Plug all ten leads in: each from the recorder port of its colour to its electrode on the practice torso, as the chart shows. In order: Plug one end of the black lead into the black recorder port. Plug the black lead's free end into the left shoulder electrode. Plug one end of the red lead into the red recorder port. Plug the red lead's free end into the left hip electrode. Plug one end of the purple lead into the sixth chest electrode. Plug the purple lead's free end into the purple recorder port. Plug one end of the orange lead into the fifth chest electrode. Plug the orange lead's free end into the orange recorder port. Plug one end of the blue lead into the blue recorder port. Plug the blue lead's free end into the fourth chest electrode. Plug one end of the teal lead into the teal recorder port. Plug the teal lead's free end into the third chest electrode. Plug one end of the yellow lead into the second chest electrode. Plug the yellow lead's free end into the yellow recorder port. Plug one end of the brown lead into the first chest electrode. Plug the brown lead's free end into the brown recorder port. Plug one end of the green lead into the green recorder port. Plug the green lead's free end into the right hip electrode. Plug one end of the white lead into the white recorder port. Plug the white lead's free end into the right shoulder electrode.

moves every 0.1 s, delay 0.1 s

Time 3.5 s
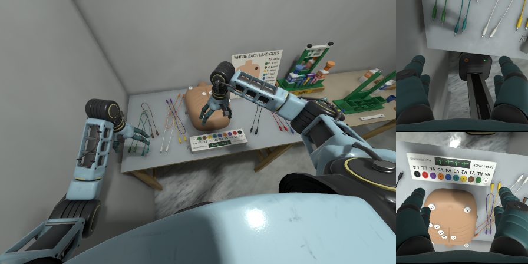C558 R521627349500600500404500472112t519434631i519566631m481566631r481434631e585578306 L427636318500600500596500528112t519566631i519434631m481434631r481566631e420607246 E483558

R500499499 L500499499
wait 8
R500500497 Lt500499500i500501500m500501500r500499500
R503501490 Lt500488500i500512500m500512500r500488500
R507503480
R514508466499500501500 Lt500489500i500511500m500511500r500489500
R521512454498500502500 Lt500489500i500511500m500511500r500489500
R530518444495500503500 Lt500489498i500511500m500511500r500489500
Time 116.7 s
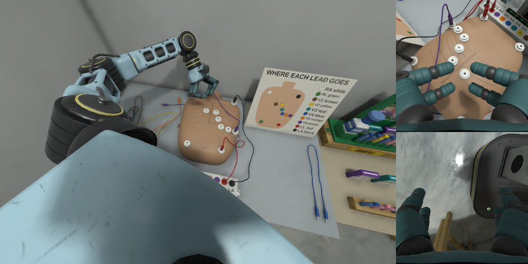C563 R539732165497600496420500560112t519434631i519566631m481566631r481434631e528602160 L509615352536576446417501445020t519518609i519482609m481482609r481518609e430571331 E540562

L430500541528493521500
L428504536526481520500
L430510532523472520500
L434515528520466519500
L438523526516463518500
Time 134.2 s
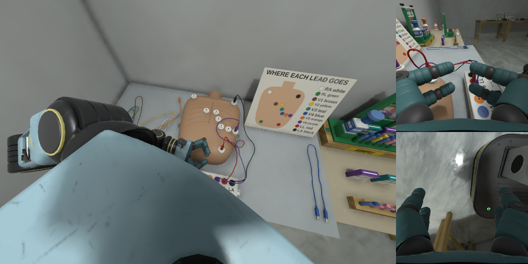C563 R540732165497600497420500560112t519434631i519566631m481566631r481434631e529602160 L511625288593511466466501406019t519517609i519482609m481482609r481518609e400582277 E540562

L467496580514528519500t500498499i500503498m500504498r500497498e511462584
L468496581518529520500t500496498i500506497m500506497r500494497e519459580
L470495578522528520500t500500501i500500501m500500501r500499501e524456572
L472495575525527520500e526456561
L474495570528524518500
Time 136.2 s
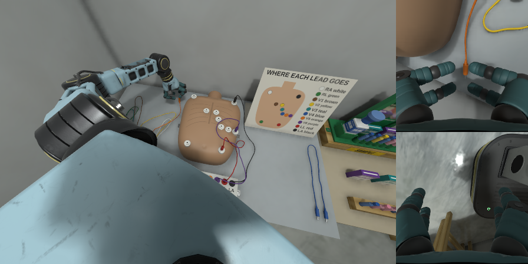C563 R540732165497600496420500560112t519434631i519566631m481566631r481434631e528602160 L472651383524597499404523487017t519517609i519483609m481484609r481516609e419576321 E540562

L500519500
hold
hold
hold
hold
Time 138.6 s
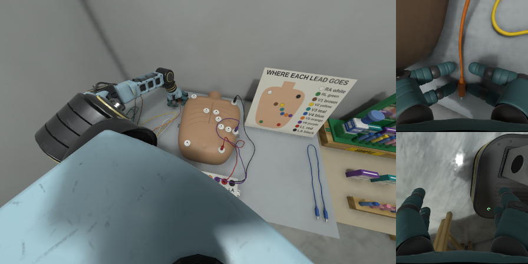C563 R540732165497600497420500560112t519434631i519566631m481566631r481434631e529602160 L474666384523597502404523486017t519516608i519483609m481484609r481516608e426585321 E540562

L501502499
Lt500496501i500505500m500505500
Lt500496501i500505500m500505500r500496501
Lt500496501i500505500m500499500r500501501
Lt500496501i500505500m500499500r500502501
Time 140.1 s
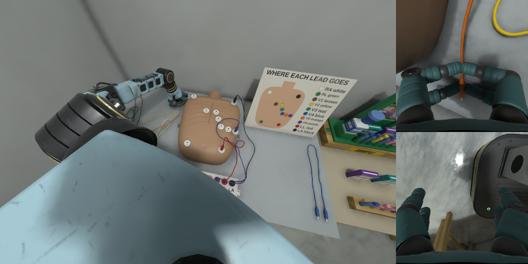C563 R540732165497600496420500560112t519434631i519566631m481566631r481434631e528602160 L474666384523597502404523486000t519505608i519495609m481490608r481510607e426585320 E540562

hold
hold
hold
hold
hold
hold
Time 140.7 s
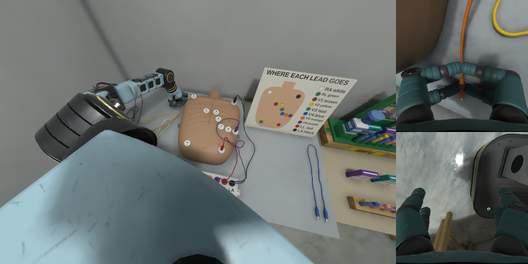C563 R540732165497600497420500560112t519434631i519566631m481566631r481434631e528602160 L474666384523597502404523486000t519505608i519494609m481490608r481510607e426585320 E540562

hold
hold
hold
hold
hold
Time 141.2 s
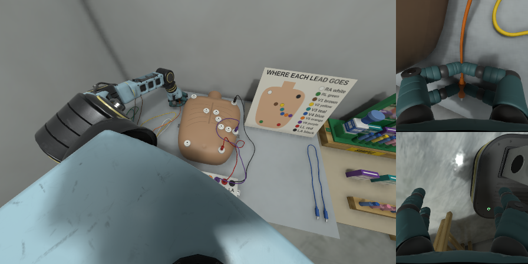C563 R540732165497600497420500560112t519434631i519566631m481566631r481434631e528602160 L474666384523597502404523486000t519505608i519494609m481490608r481510607e426585320 E540562

hold
L500496499
L499490498
L497481496499500500500m500514489
L495474493498500500500t500492494i500513489m500511492r500490493
L493468490495500500500
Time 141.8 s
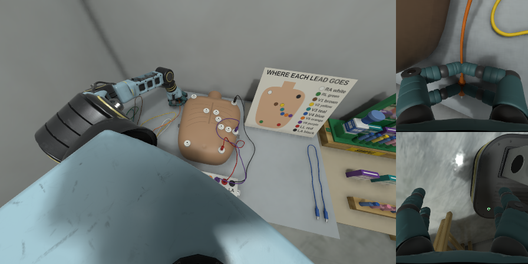C563 R540732165497600496420500560112t519434631i519566631m481566631r481434631e528602160 L473664383523597502404523486000t519505608i519494609m481491607r481509607e425584320 E540562

L491464488493500500500t500491493i500514488m500512491r500489492
L489463486491501500500m500512490
L488462486490501500500t500490492i500515486m500509493r500492494
L488462486489501500500i500516486r500491494
L489459486490500500500
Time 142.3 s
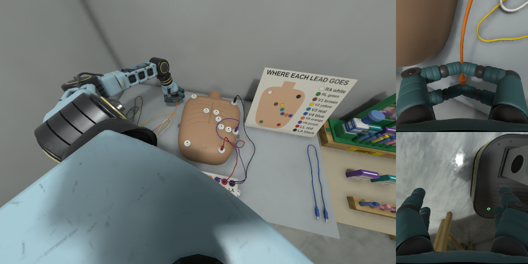C563 R540732165497600496420500560112t519434631i519566631m481566631r481434631e528602160 L470651379522597494403521485000t519505608i519494609m481495605r481505604e418576320 E540562

L487454484489500500500
L485447482488499500500e484455503
L481438477485497500500e485430506
Re500500500 L480431474481495499500e493405507
L479427472478491498500e501400503
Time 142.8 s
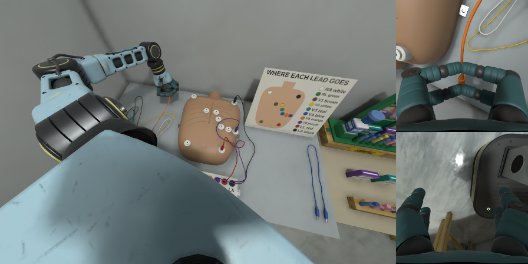C563 R540732165497600496420500560112t519434631i519566631m481566631r481434631e529602160 L464633372523596481404519481000t519505608i519494609m481495605r481505605e412561321 E540562

L478425471476488496500
L477428473477485495500
L477434475479484494500
L479441477481485494500e493470481
L481447479483486494500e489483480
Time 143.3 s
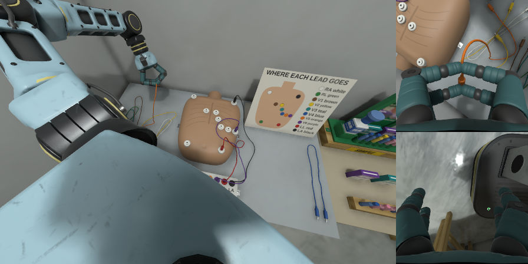C563 R540732165497600497420500560112t519434631i519566631m481566631r481434631e529602160 L456607362531586459409515462000t519505608i519495609m481495605r481505605e412529319 E540562

L483448479483485493500e486490478
L483448479482483493500e484494476
L482446478482481493500e481497472
L482445478482478492500e479499468
L482446479483476491500e479499464
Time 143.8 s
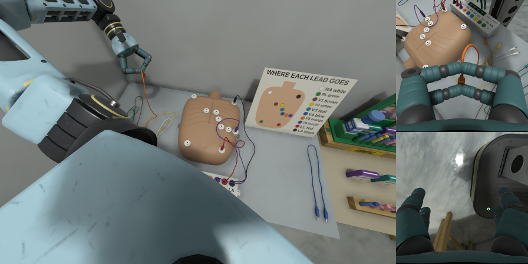C563 R540732165497600496420500560112t519434631i519566631m481566631r481434631e529602160 L449586354547573451420511441000t519505608i519495609m481495605r481505605e407523310 E540562

L483447480484474490500e479501461
L485450481486474489500e477510457
L486452482488474489500e474522453
L486452482490473488500e473535448
L486451482492472487500e476542447
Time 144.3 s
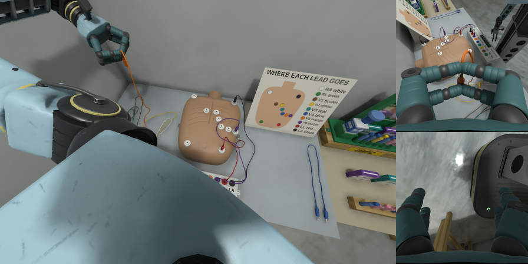C563 R540731165497600496420500560112t519434631i519566631m481566631r481434631e529602160 L443566347571557458446506416000t519505608i519495609m481495605r481505605e398524294 E540562

L487449482494471486500e481546446
L487448481495470486500e487546446
L488447482496470486500e492544450
L489446483497469487500e497539454
L490442487498468488500e501537461
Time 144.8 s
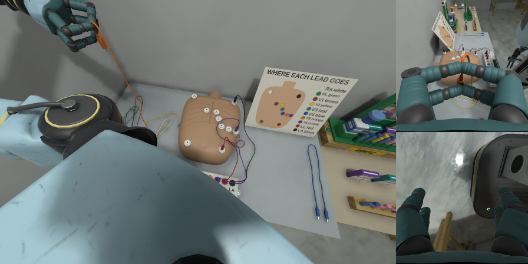C563 R540731165497600497420500560112t519434631i519566631m481566631r481434631e528601160 L439545341590541487483505402000t519505608i519495609m481495605r481505605e391539274 E540562

L490438490499467489500e502533473
L492435496499469490500e502530489
L493435503499472490500e500522507
L496439512500476490500e499514520
L500445520501478491500e499510527
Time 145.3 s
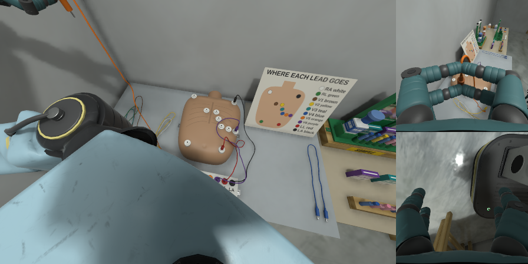C563 R540731165497600497420500560112t519434631i519566631m481566631r481434631e529602160 L435522339592529525525503403000t519505608i519495609m481495605r481505605e391552265 E540562

L503452527501480492500e499505531
L506458532502480493500e500502533
L507460535502480495500
L508460538502481496500
L509462541502485498500
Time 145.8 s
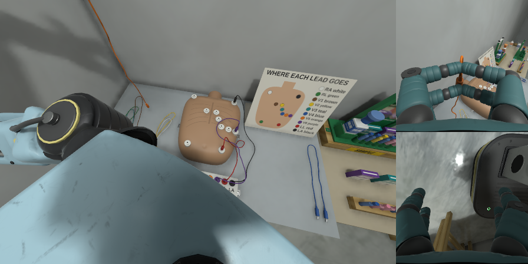C563 R540732165497600497420500560112t519434631i519566631m481566631r481434631e529602160 L434504349584520550551500414000t519505608i519495609m481495605r481505605e391554276 E540562

L511465544502490499500
L512473548
L513482551501498499500
L514491550
L515497547
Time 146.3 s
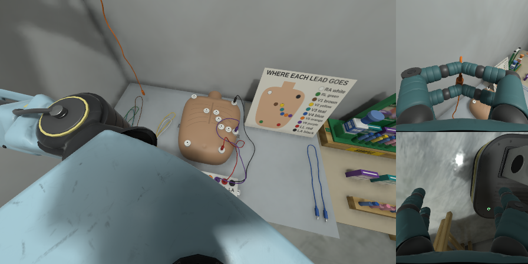C563 R540732165497600497420500560112t519434631i519566631m481566631r481434631e529602160 L437492365577518561562500421000t519505608i519495609m481495605r481505605e392543288 E540562

L514500544
L514502541
L512503537500500501500
L511503532
L509502525
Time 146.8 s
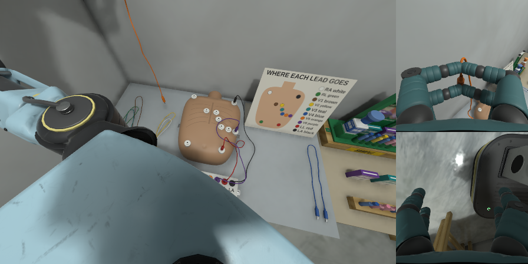C563 R540732165497600497420500560112t519434631i519566631m481566631r481434631e529602160 L441491381578518560561499421000t519505608i519495609m481495605r481505605e396540300 E540562

L507502518
hold
hold
hold
hold
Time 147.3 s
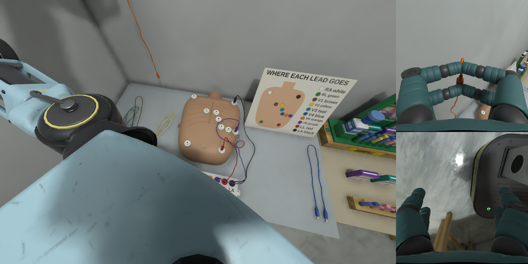C563 R540732165497600497420500560112t519434631i519566631m481566631r481434631e529602160 L443492388578518560561499421000t519505608i519495609m481495605r481505605e399539305 E540562

hold
hold
L502499500
L503499500
hold
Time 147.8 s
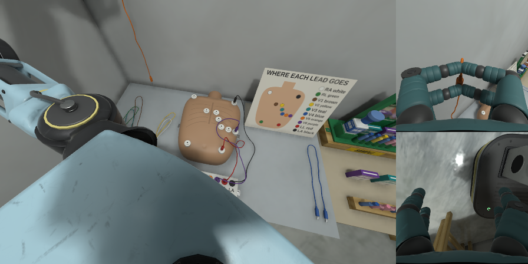C563 R540732165497600497420500560112t519434631i519566631m481566631r481434631e529602160 L443492389578518560561500421000t519505608i519495609m481495605r481505605e399539305 E540562

hold
hold
hold
hold
hold
